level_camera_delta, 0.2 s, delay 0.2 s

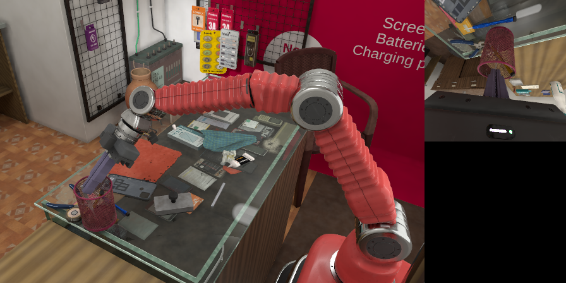R -299 650 696, -58 74 -35, 52 0 -85, 2. Camera 772, 2 58 82, 100 -4 0

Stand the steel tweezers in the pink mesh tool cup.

R501505500500500500512
